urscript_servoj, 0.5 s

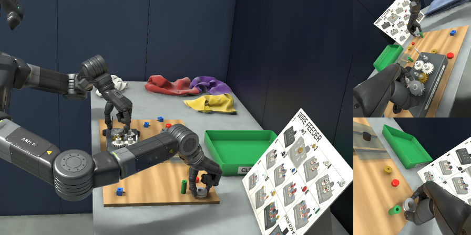R joints 83 38 -63 67 73 -62 -3, 688 -245 32, 0 0 -100, 89 45 0, 19, tips 15 22 124, 14 70 126, 7 44 67, -10 40 59, -21 40 54. L joints 71 34 -49 124 56 -94 38, 460 74 92, 0 0 -100, -84 54 0, 29, tips 15 -16 124, 15 -77 126, 7 -44 74, -10 -41 65, -21 -39 59. Torso joints 181. Base. Camera 340 -1445 762, 19 91 -38, 98 -18 8
servoj([1.4533, 0.6619, -1.1056, 1.1628, 1.2816, -1.0907, -0.0550]) # right
rq_move(204) # right
set_thumb([0.015, 0.022, 0.124]) # right
set_index([0.014, 0.070, 0.126]) # right
set_middle([0.007, 0.044, 0.067]) # right
set_ring([-0.010, 0.040, 0.059]) # right
set_little([-0.021, 0.040, 0.054]) # right
servoj([1.2451, 0.5966, -0.8620, 2.1650, 0.9786, -1.6367, 0.6657]) # left
rq_move(177) # left
set_thumb([0.015, -0.016, 0.124]) # left
set_index([0.015, -0.077, 0.126]) # left
set_middle([0.007, -0.044, 0.074]) # left
set_ring([-0.010, -0.041, 0.065]) # left
set_little([-0.021, -0.039, 0.059]) # left
set_torso([0.181])
set_base([0.000, 0.000, 0.0000])

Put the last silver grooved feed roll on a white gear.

servoj([1.5580, 0.6811, -1.0698, 1.3341, 1.2954, -1.2620, 0.0602]) # right
rq_move(243) # right
set_thumb([0.016, 0.041, 0.120]) # right
set_index([0.017, 0.050, 0.121]) # right
set_middle([0.007, 0.045, 0.062]) # right
set_ring([-0.010, 0.041, 0.057]) # right
set_little([-0.021, 0.041, 0.052]) # right
servoj([1.3592, 0.6312, -0.7547, 2.0668, 1.1375, -1.6945, 0.5652]) # left
rq_move(170) # left
set_thumb([0.015, -0.014, 0.124]) # left
set_index([0.014, -0.079, 0.125]) # left
set_middle([0.007, -0.043, 0.073]) # left
set_ring([-0.010, -0.040, 0.066]) # left
set_little([-0.021, -0.039, 0.060]) # left
set_base([0.000, 0.000, 0.0002])
